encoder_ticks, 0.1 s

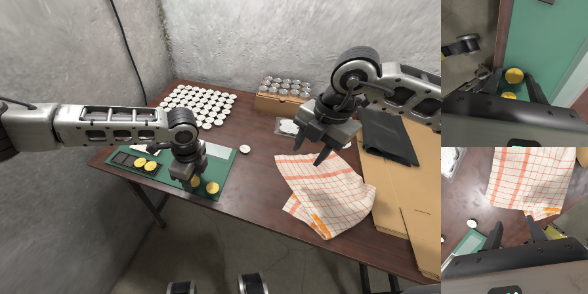R joints 63 61 -63 119 -99 99 -67, 378 -252 889, 0 0 -100, -85 -52 0, 50. L joints 80 22 -103 99 78 -76 144, 397 44 780, -1 0 -100, 90 -43 0, 52. Torso joints 366. Base. Head -6 49. Camera 118 -8 1236, 66 -7 -75, -10 -100 0
2769,2739,1333,3405,919,3176,1287,50,2955,2294,881,3170,2936,1188,3688,52,366,0,0,2048,1983,2603

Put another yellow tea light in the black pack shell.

2769,2739,1333,3404,919,3176,1287,50,2953,2294,880,3168,2933,1190,3687,52,366,0,0,2048,1983,2603
